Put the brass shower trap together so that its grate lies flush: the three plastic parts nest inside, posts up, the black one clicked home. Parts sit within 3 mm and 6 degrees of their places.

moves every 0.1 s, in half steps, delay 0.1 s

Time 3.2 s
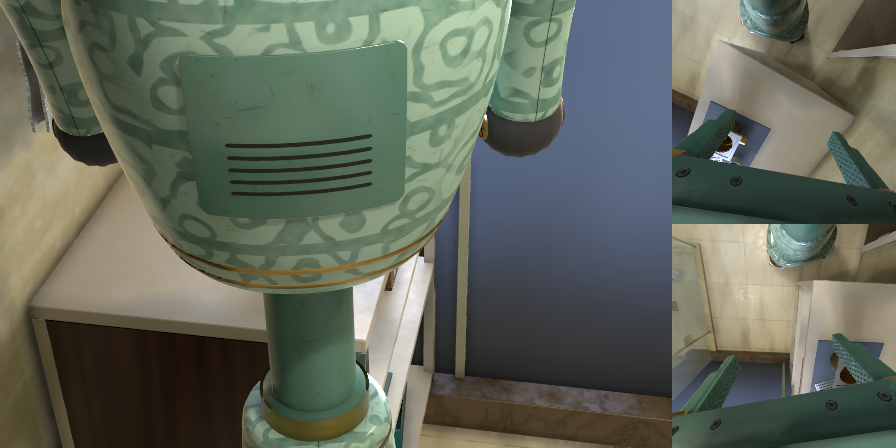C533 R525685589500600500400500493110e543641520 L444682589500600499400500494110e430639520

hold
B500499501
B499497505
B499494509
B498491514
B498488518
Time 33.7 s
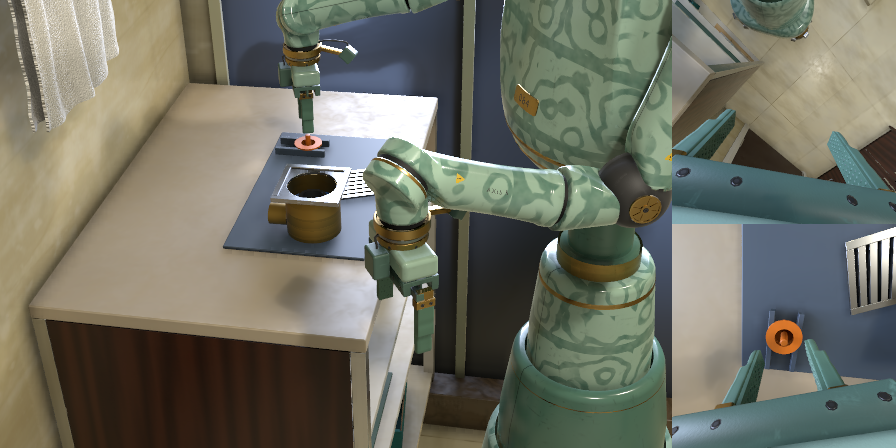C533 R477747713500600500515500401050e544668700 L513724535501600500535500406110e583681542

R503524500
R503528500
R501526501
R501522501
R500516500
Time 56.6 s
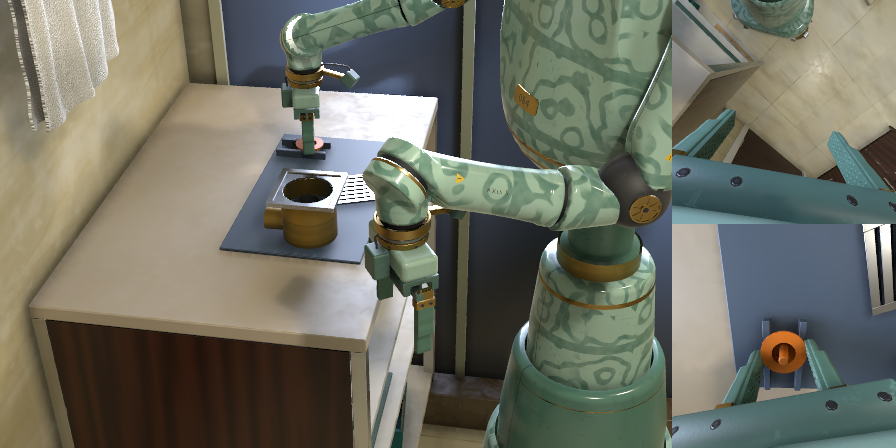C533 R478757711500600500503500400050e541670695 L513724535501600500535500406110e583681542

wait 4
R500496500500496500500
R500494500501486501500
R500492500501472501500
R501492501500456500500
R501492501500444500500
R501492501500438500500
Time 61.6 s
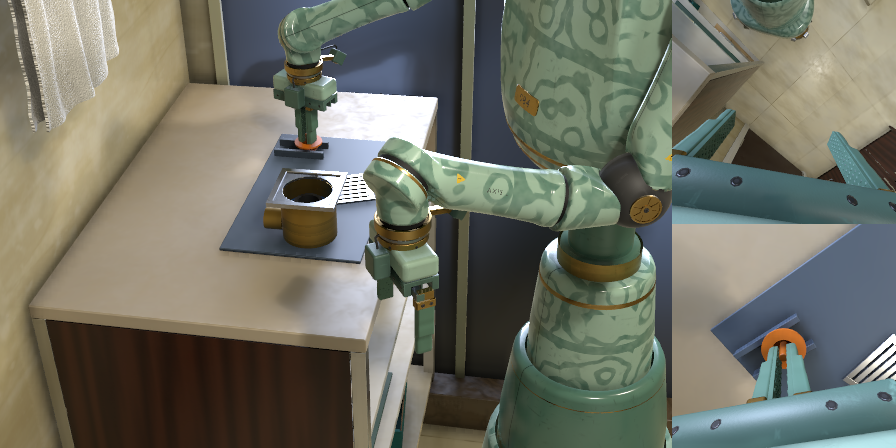C533 R478754710500600499585500447008e541665702 L513724535501600500535500406110e583681542

R499502501501500501529
R501500501
hold
hold
R506500497499508499500
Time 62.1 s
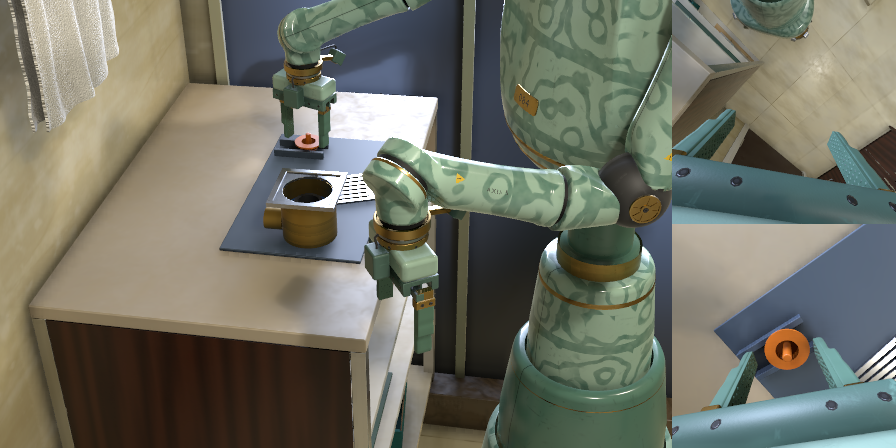C533 R477754711499600500585501447068e541665702 L513724535501600500535500406110e583681542

R511500494499522499500
R514498494500532500500
R510498495500538500500
R506500500500558500500
R501500499500578500500
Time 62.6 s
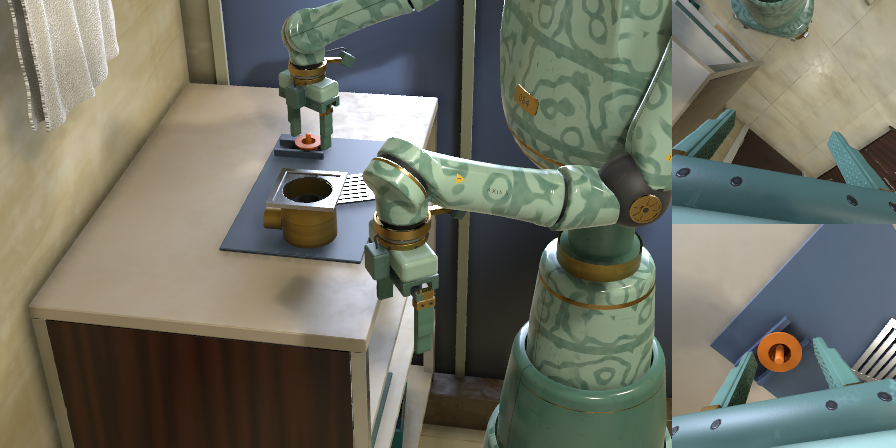C533 R479754710500600500571500429068e544666702 L513724535501600500535500406110e583681542

R500500500499588501500
R500500500499588501500
R501502499500572500500
R501506499500550500500
R501508501500536500500
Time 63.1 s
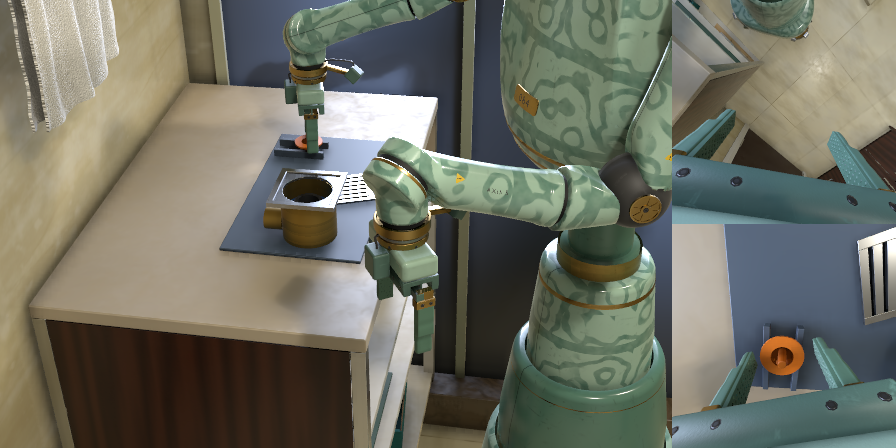C533 R480754710500600500503500400068e544669698 L513724535501600500535500406110e583681542

R500508500500528500500
R500506500500516500500
hold
hold
R496498502500500500500
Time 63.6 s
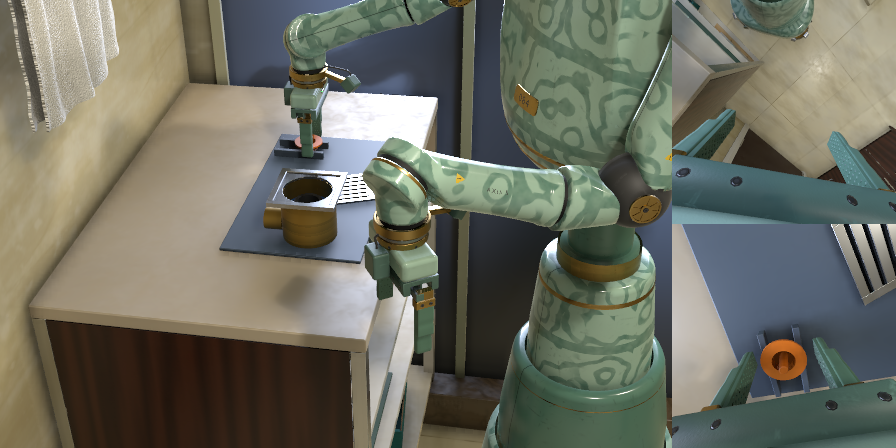C533 R479756710500600500481500402068e544670696 L513724535501600500535500406110e583681542

R493500505
R493500505
R494498503
hold
R500500500
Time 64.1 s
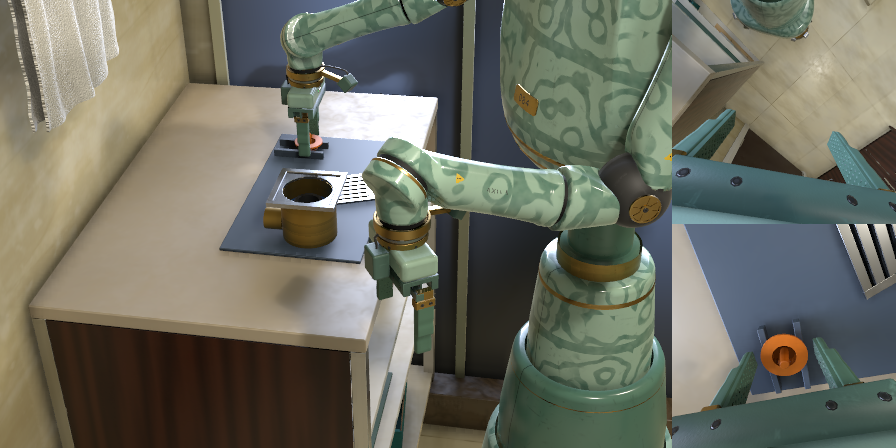C533 R478756711500600500481500402068e542670696 L513724535501600500535500406110e583681542

hold
hold
R500500500500500500460
R500500500500500500460
R500498500500500500460
R500498500500500500490
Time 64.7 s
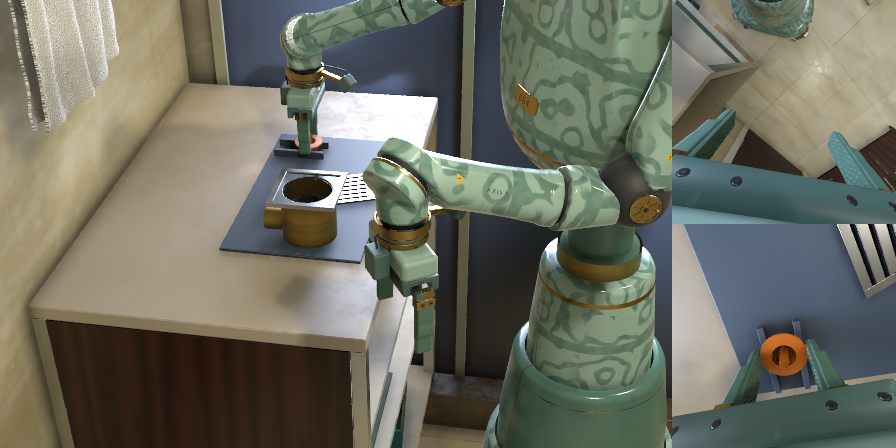C533 R478756711500600500481500402050e541670696 L513724535501600500535500406110e583681542

R500498500500500500490
R500498500500500500490
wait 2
R500496500500498500500
R500494500500490500500
R500492500500480500500
R500492500501468501500
R500492500501462501500
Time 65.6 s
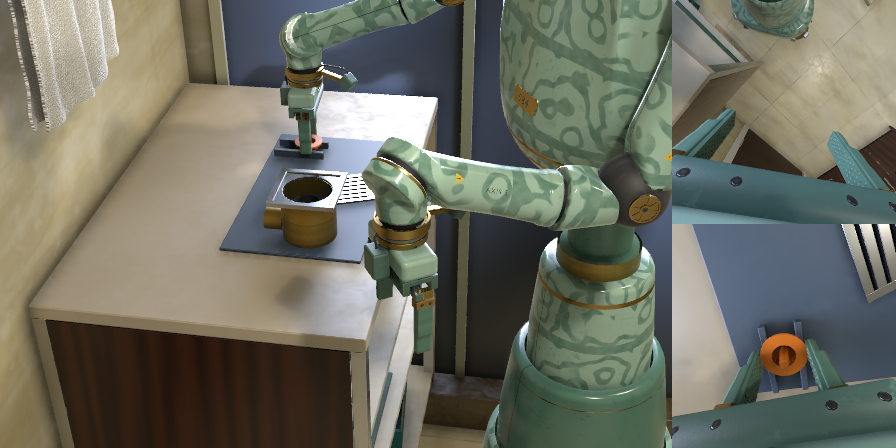C533 R478756711500600500489500401050e541669696 L512724536501600500535500406110e583681542

R500494500500460500500
R500494500500454500500
R501494501500450500500
R501494501501452499500
R501494501503454500500
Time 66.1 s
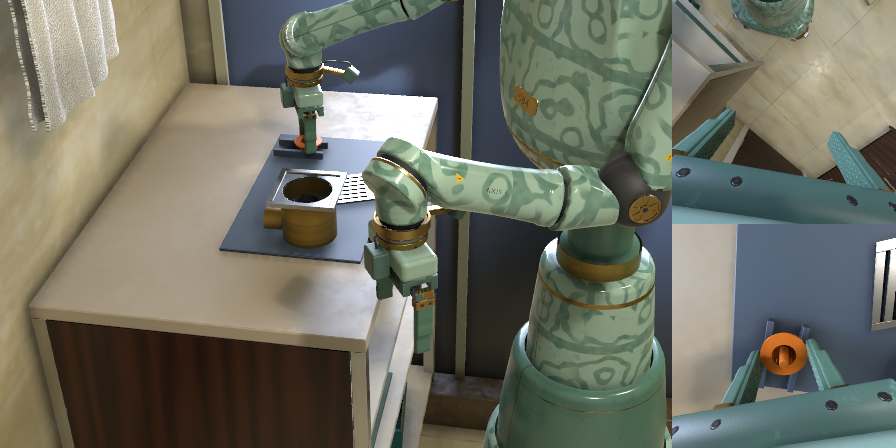C533 R478756711500600499524499403052e541668698 L512724535501600500535500406110e583681542

R501494501501454501500
R501494501500454500500
R501494501500456500500
R500494500501452501500
R500494500503450500500
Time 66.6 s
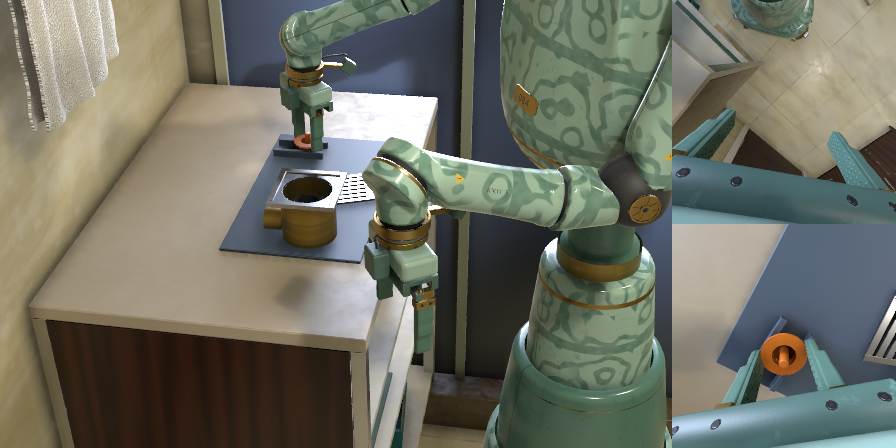C533 R478756711500600499558500419050e541667700 L513724535501600500535500406110e583681542

R500494500501452499500
R500494500500456500500
R501496499500458500500
R501496499500456500500
R503496500500452500500
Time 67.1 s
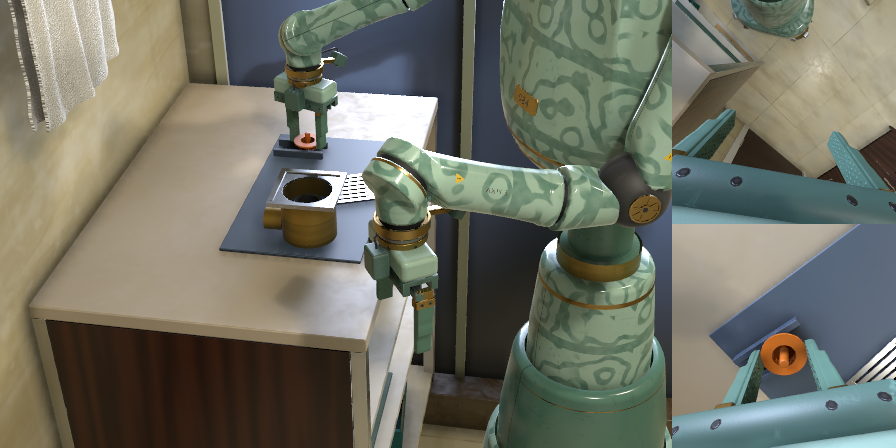C533 R478755711500600500585500448050e540665702 L512724536501600500535500406110e583681542

R501494499501452501500
R500494500501456501500
R500494500500462500500
R501496499500468500500
R501496499500478500500
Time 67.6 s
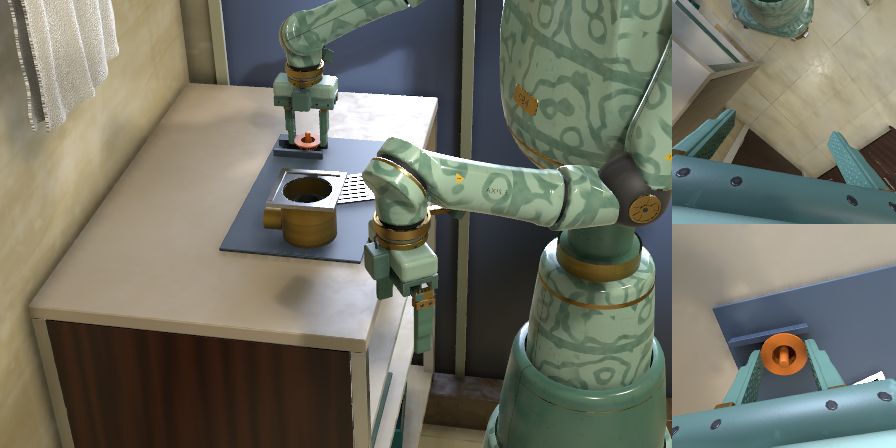C533 R478755711500600499599500483050e540664703 L513724536501600500535500406110e583681542

R501496499500488500500
hold
hold
R501494499500502500500
R501494499500512500500
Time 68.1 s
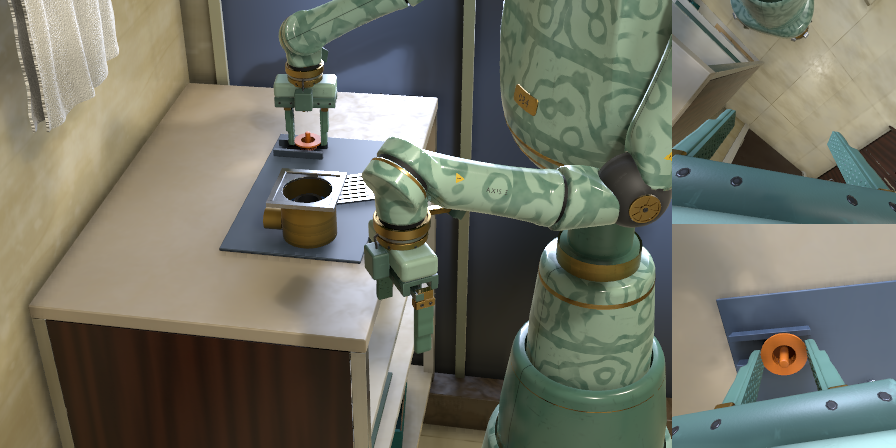C533 R478755711500600500600500492050e540664703 L513724536501600500535500406110e583681542

R501494499500524500500
R500494500500538500500
R500492500500546500500
R500494500499548501500
R500494500499548501500
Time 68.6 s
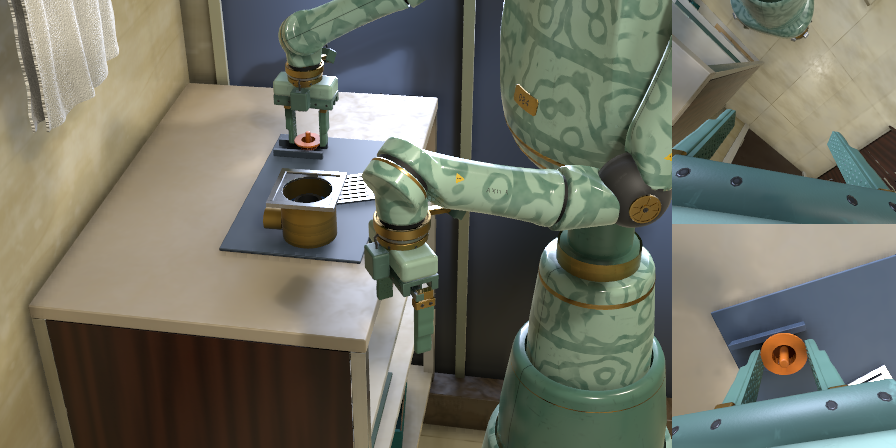C533 R478755711500600500595500469050e541664703 L513724535501600500535500406110e583681542

R501494499500546500500
R503498500500544500500
R500498500500544500500
R500496500499546499500
R501494499500546500500
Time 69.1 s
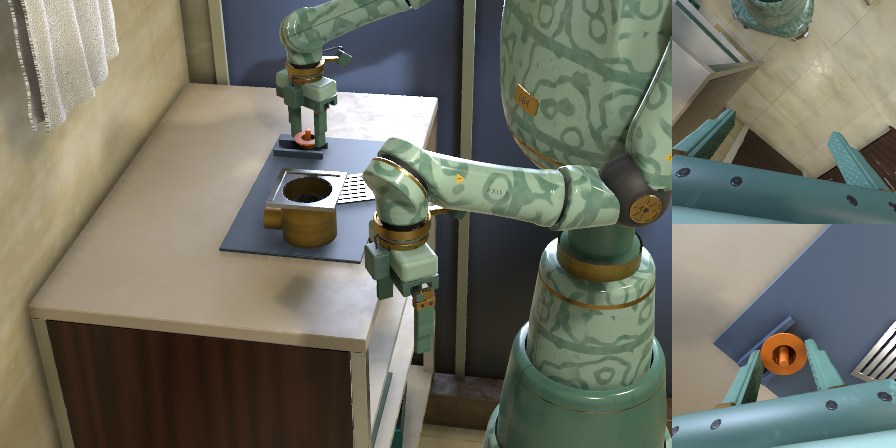C533 R478754711499600500572500431049e542665702 L513724535501600500535500406110e583681542

R501492499500544500500
R500492500500544500500
R500492500500546500500
R500492500500546500500
R501492499500544500500
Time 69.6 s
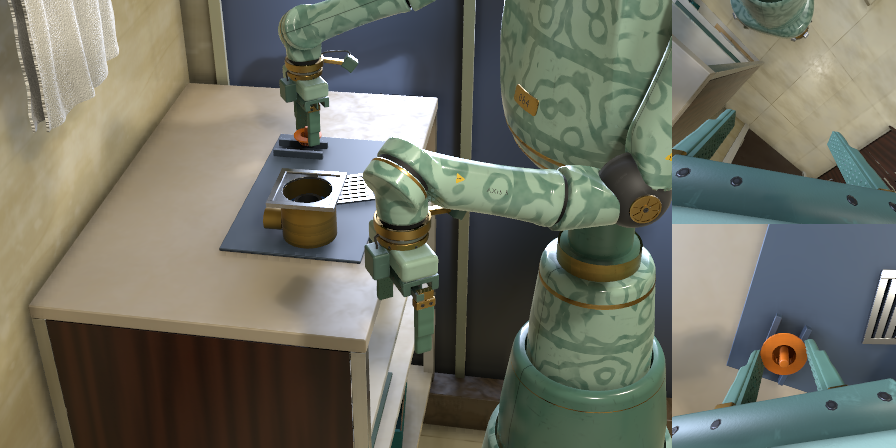C533 R478752711500600500536500407049e543666702 L513724535501600500535500406110e583681542

R503494500500544500500
R501494501499546501500
R500494500499546501500
R500492500500544500500
R500492500500544500500
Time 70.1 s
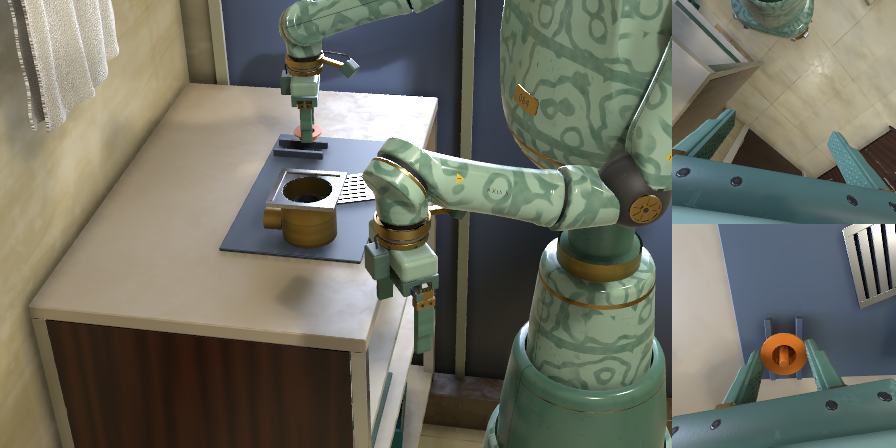C533 R478750711499600500493500400049e544667701 L513724535501600500535500406110e583681542

R501492499499544499500
R501494499499546499500
R500492500500544500500
R500492500500538500500
R500492500500532500500
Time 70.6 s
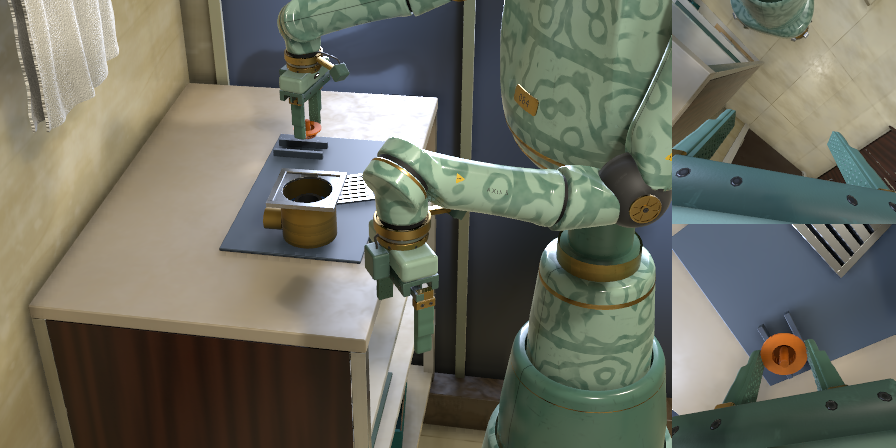C533 R478749711500600500452500412049e545669699 L513724535501600500535500406110e583681542

R500492500500524500500
R501494499500516500500
hold
hold
hold
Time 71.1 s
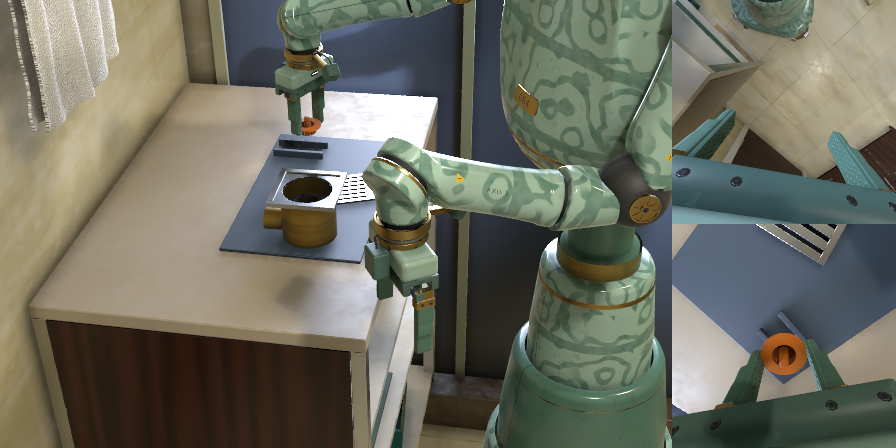C533 R478747711500600500435500424049e545669698 L513724535501600500535500406110e583681542

R501488487500490500500
R501474469500482500500
R502458450500476500500
R502448435500474500500
R502448421499472499500
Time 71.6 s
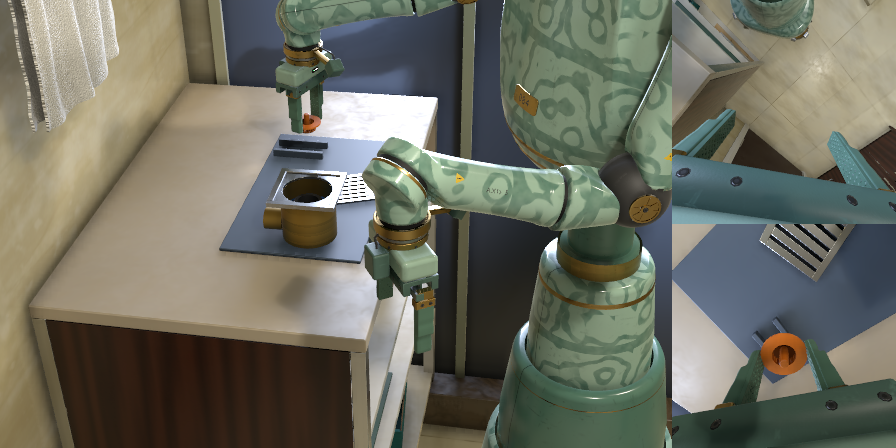C533 R478742705500600501445500417049e548670699 L513724535501600500535500406110e583681542

R503456413499470499500
R502468408499468499500
R503482404499466499500
R502492402499466499500
R501498401500468500500
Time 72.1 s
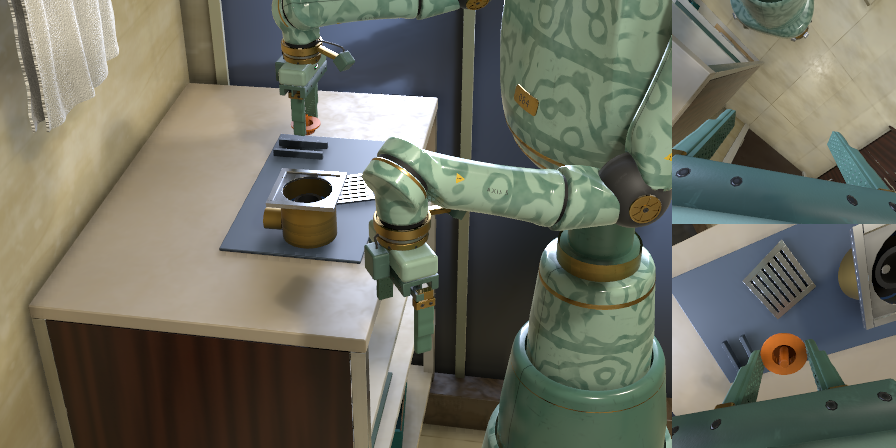C533 R478731681500600500471500404049e549672696 L513724535501600500535500406110e583681542

R502502402500470500500e484518456
R502502402499470499500e483518453
R502502402499470499500
R502500411500474500500
R502500429500478500500
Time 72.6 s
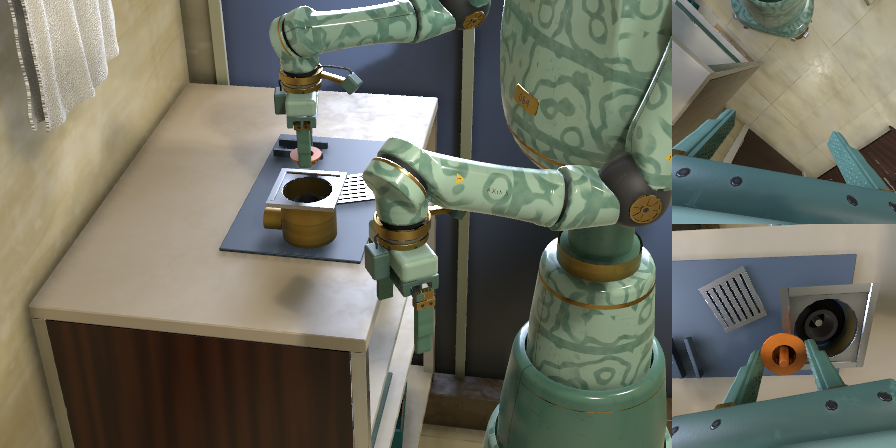C533 R479731654500600500501500400049e544676684 L513724535501600500535500406110e583681542

R502500453500480500500
R502500477497488500500
R501500493
hold
hold
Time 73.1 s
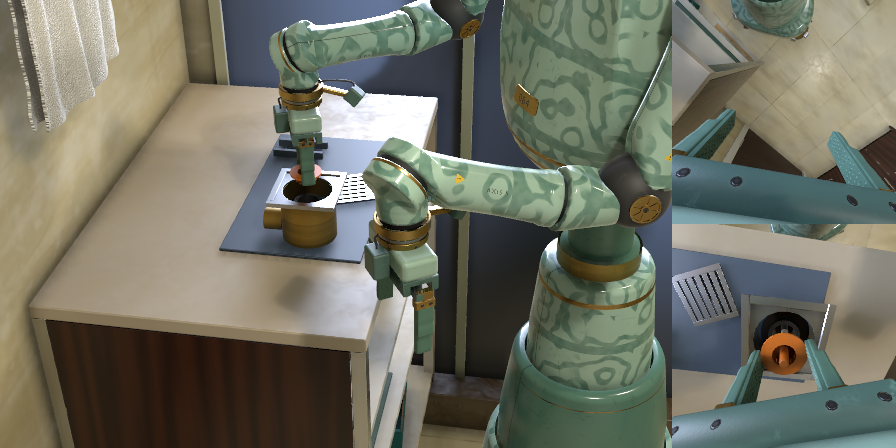C533 R479731642500600499515499401049e542677679 L513724535501600500535500406110e583681542

R501514501
R501530501
R500538500
R500540500501500501500
R501534501
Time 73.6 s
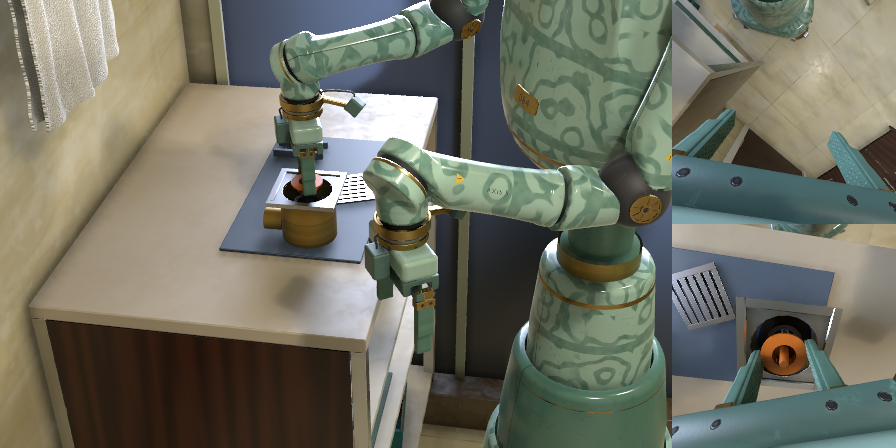C533 R479737642500600499515499401049e542678679 L513724535501600500535500406110e583681542

R500524500
R500520500
R500518500
R501510501
hold
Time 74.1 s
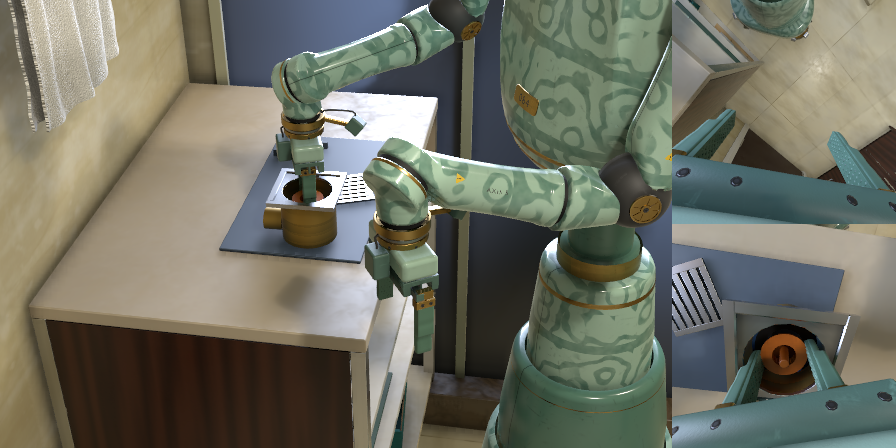C533 R479744642500600500515500401049e542678677 L513724535501600500535500406110e583681542

hold
R500502500501500499510
R500502500501500499505
R500502500500500500500
hold
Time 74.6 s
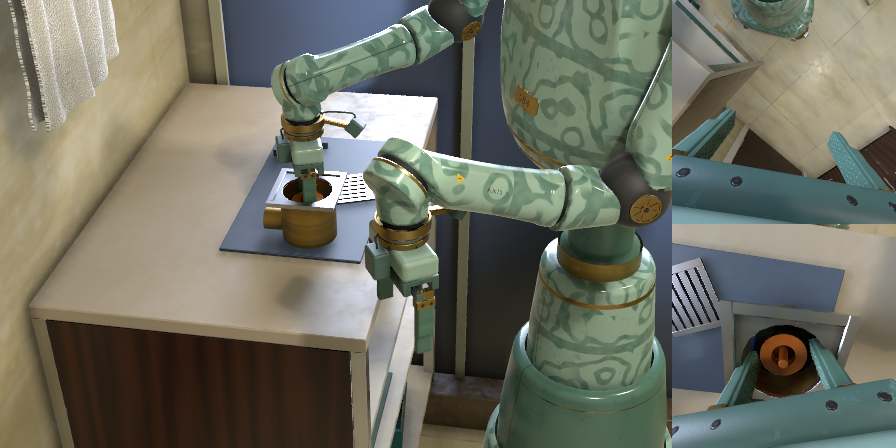C533 R479745642500600500515500401059e541678677 L513724535501600500535500406110e583681542

R501492501
R503478500
R501462499500498500500
R500448500
R500450503
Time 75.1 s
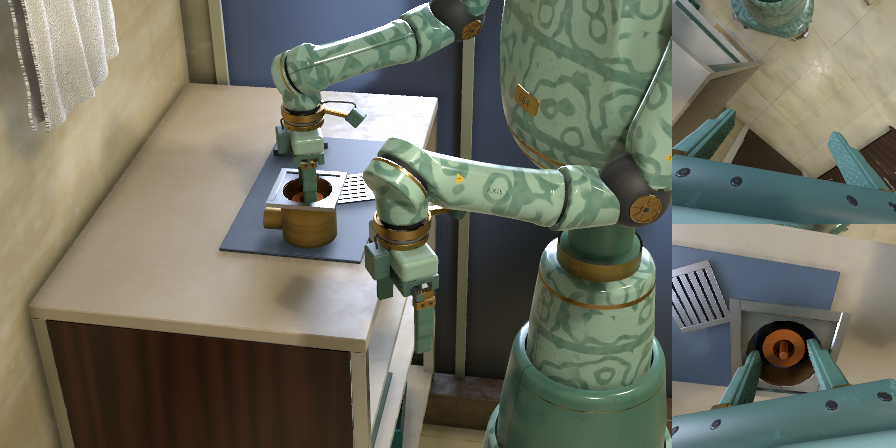C533 R479739642500600500516500401054e542678678 L513724535501600500535500406110e583681542

R503464508
R511478523
R522490547
R533496570
R540500590500498500500
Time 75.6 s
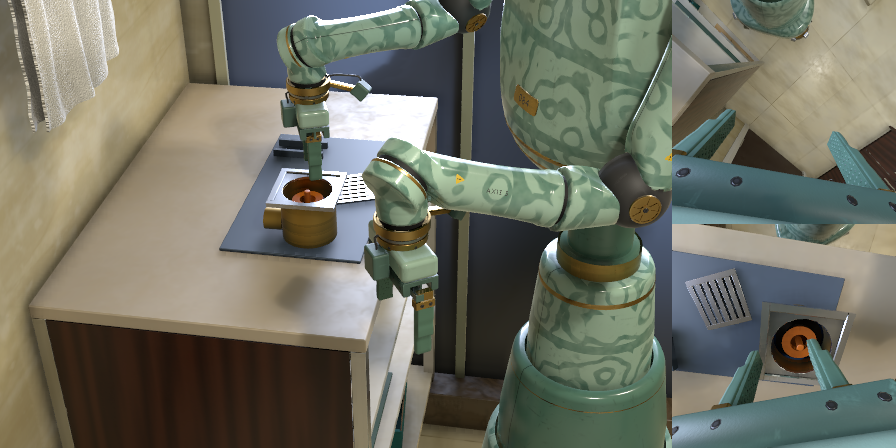C533 R483732650500600500516500401054e545677684 L513724535501600501535500406110e583681542

R542504594
R540512590
R534536573e544486532
R521566548
R511584529
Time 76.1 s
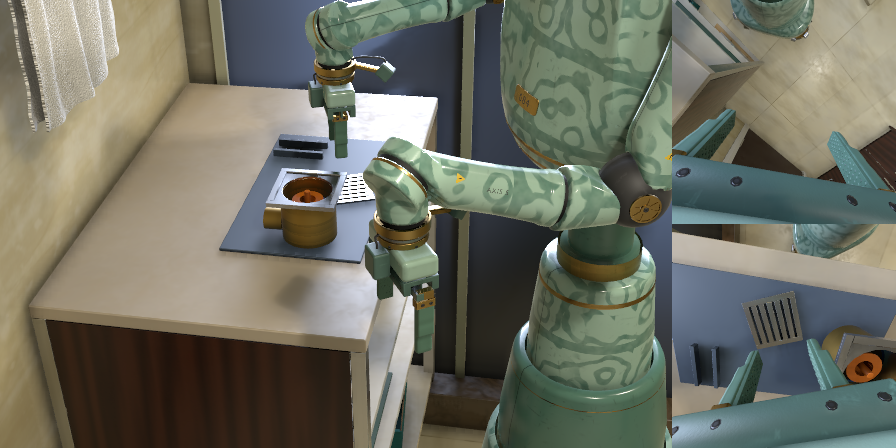C533 R493738673500600500516500401054e558671699 L513724536501600500535500406110e583681542

R505582515
R503558506
R501526501
hold
hold
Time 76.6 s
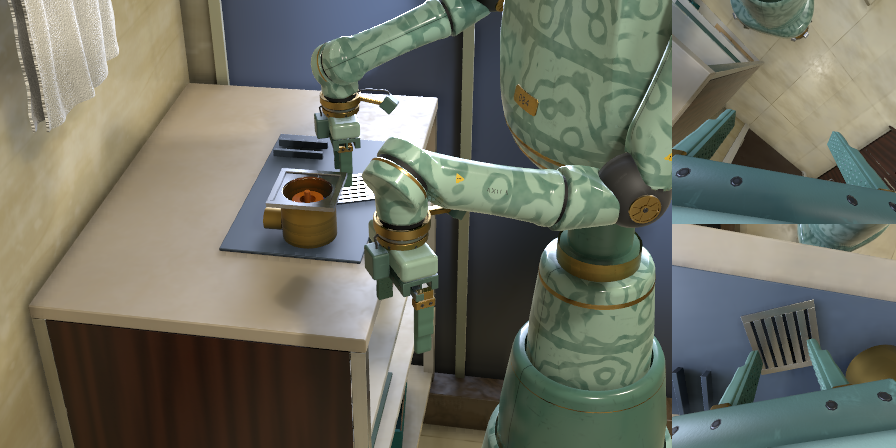C533 R494753676500600500517500401054e559673696 L513724535501600500535500406110e583681542

hold
R501506499500498500540
R504512498500500500540
R503516500500500500535
R501518499
R501516499
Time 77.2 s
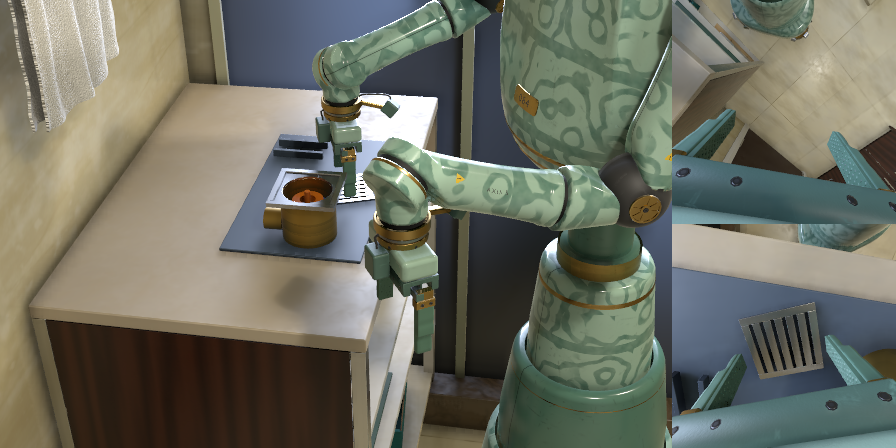C533 R494755676500600500517500401096e559674695 L513724535501600500535500406110e583681542

R500514500
R500512500
R500510500
R500506500
R500502500
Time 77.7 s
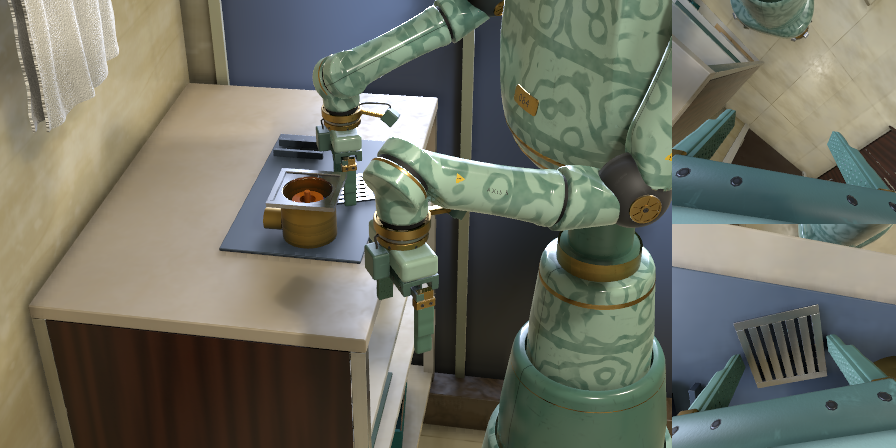C533 R494759675500600500517500401098e558674694 L513724535501600500535500406110e583681542

hold
hold
R500498500500500500484
hold
hold
hold
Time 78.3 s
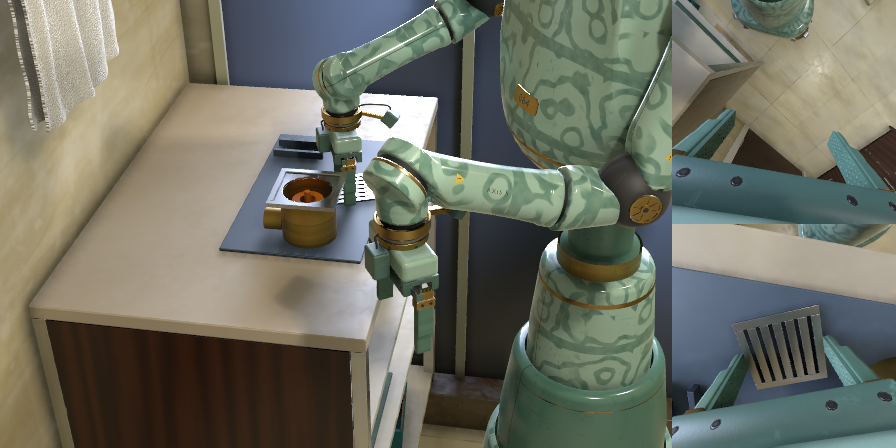C533 R494760675500600500517500401089e558674694 L513724535501600500535500406110e583681542

R500496500500502500500
R500480500500506500500
R501458499500508500490
R503430497500510500500
R501408499500512500500
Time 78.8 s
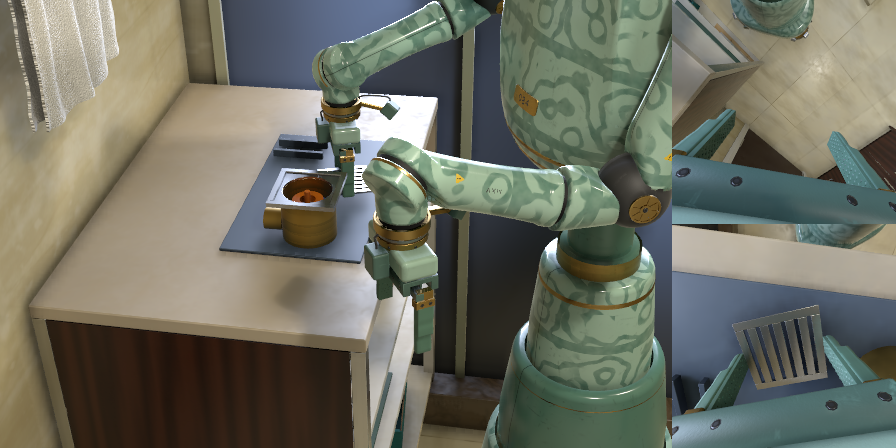C533 R494753675500600500513500401090e559674695 L513724535501600500535500406110e583681542

R500406497500514500500
R497416489500516500500e503494508
R484444467500516500500e485510484
R473474441499516499500
R465492420499516499500
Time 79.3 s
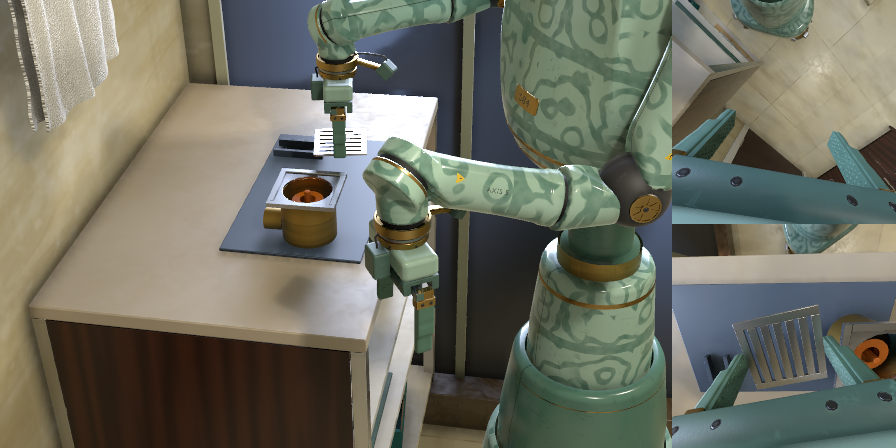C533 R492733671500600500498500400089e561672698 L513724536501600500535500406110e583681542

R459498412500516500500
R457502407500514500500
R460504413500512500500
R468502431499512501500
R479500452499510501500
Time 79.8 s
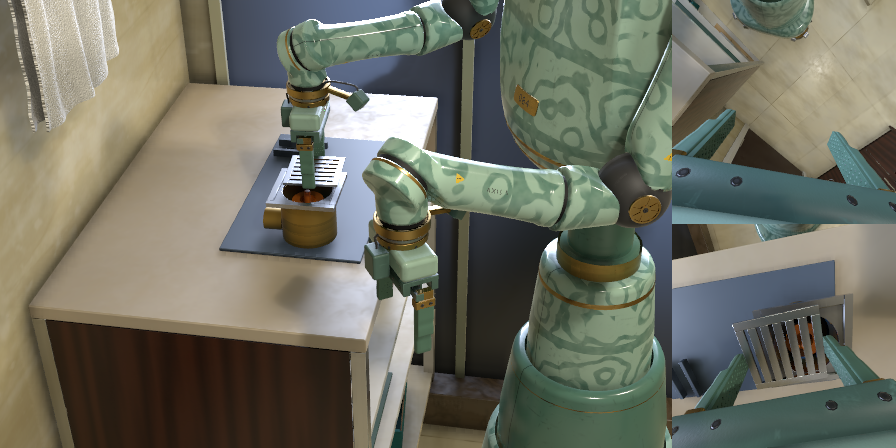C533 R481734647500600500485500401089e547678680 L513724535501600500535500406110e583681542

R490500475
hold
hold
hold
R501498501500502500500
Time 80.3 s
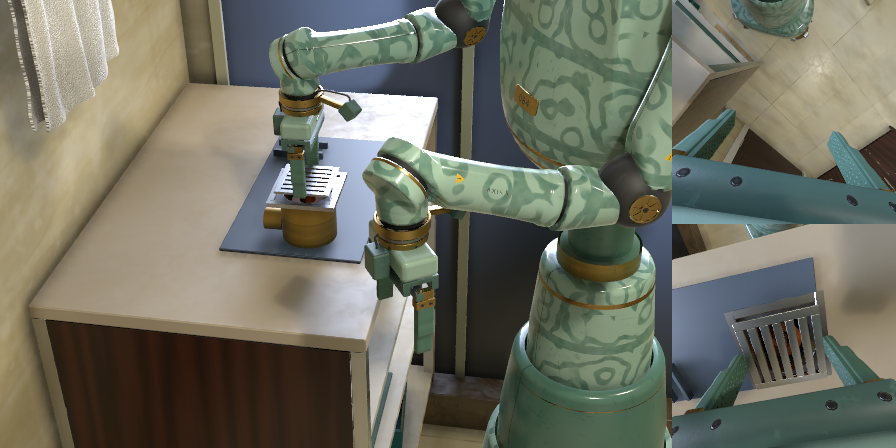C533 R479734642500600500482500402089e544679675 L513724535501600500535500406110e583681542

R501500501
R500506500
R499512501500498500500
R499514501
R500512500
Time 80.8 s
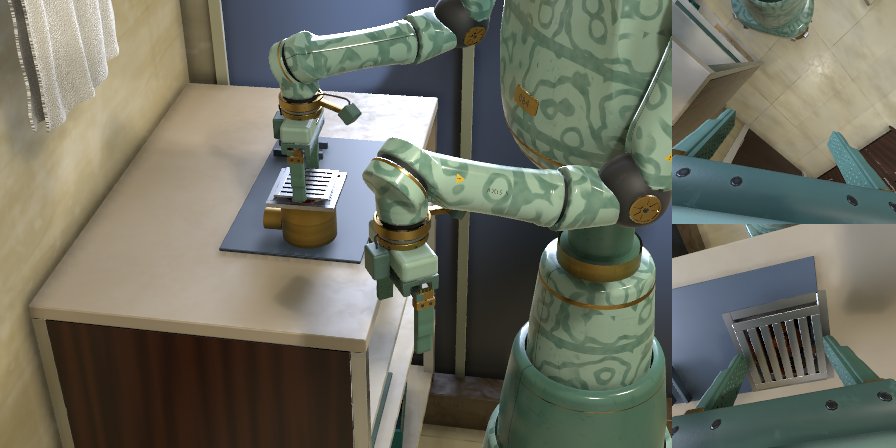C533 R479736642500600500481500402089e544679675 L513724535501600500535500406110e583681542

hold
hold
hold
hold
R501500501500500500515
hold
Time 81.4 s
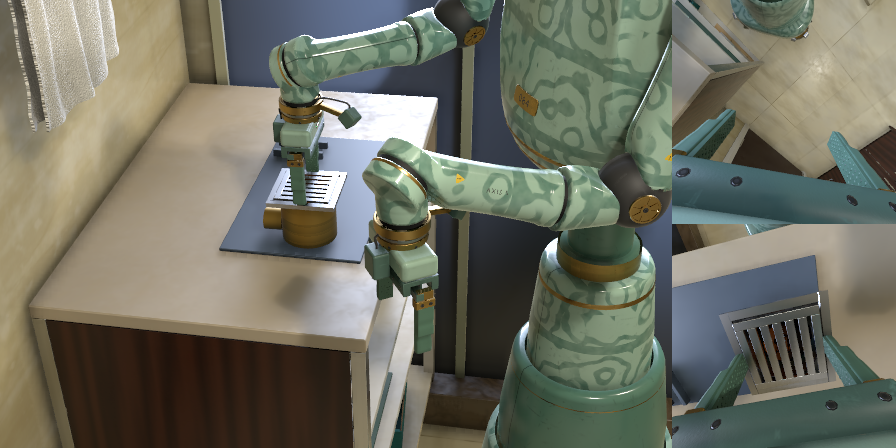C533 R479737642500600500481500402091e544679675 L513724535501600500535500406110e583681542

hold
hold
R500498500
R501486499
R501470499
R510450498
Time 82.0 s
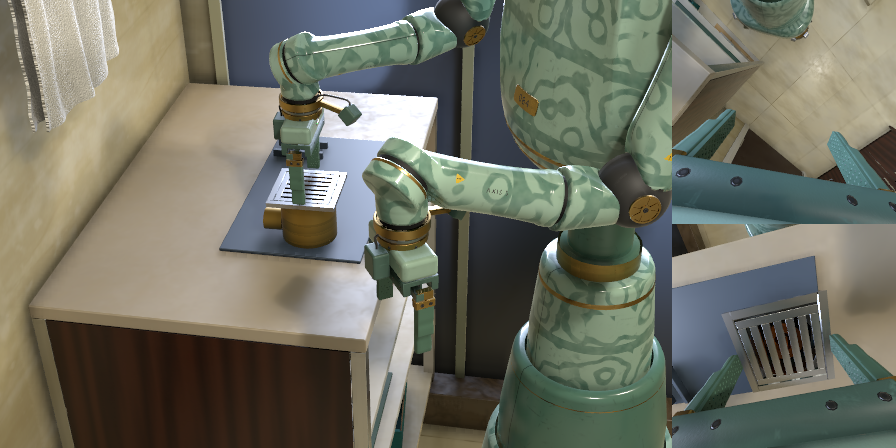C533 R479735642500600500481500402104e544679675 L513724535501600500535500406110e583681542

R517434496
R524430495e516506485
R529434494
R527450494
R518468495
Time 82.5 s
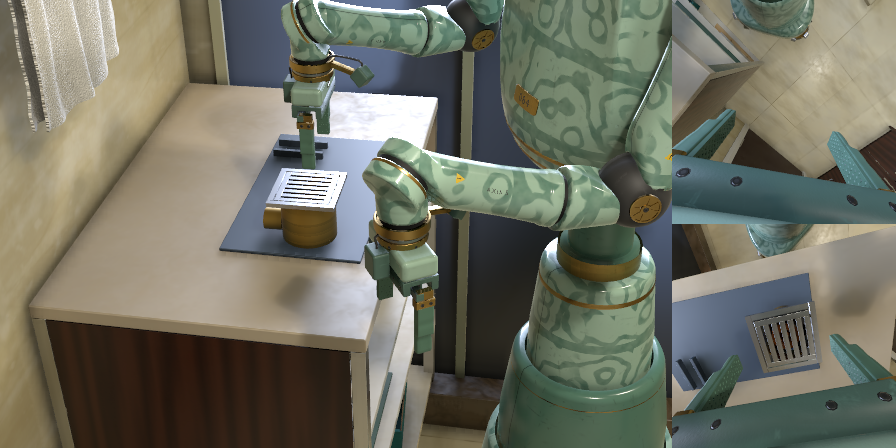C533 R484718641499600500481499402104e547680673 L513724535501600500535500406110e583680542

R510482498
hold
hold
hold
hold
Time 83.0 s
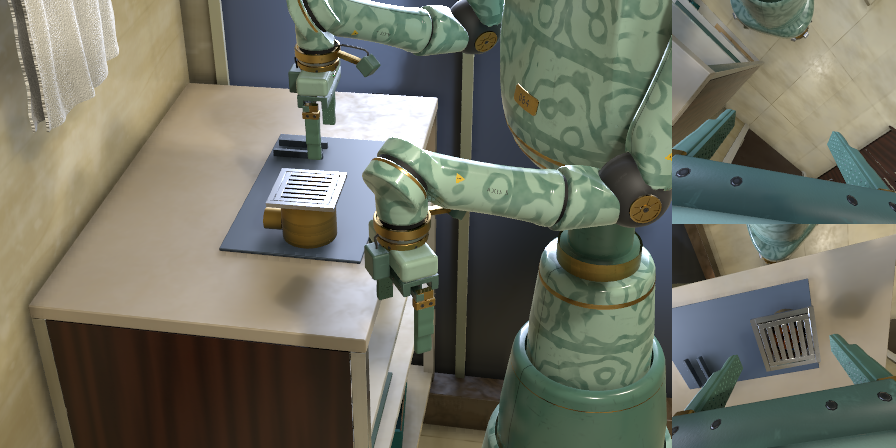C533 R486715641500600500481500402104e548681672 L513724535501600500535500406110e583681542

hold
R501500499
hold
hold
hold
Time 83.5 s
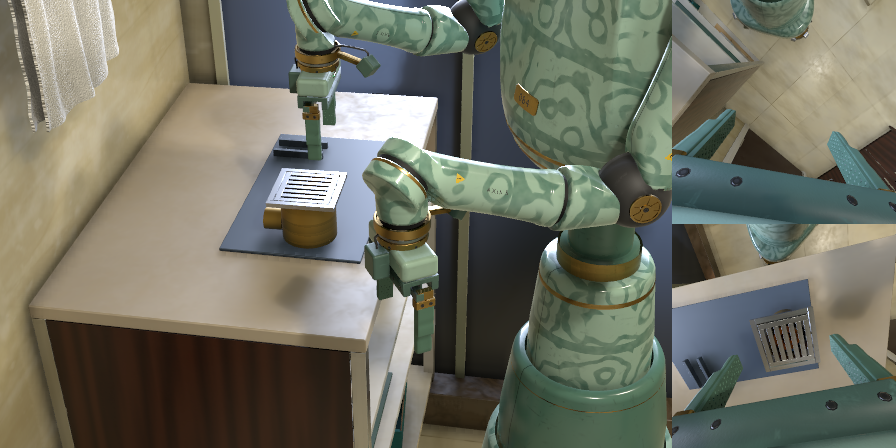C533 R486715641500600500481500402104e548681672 L513724535501600500535500406110e583681542

done
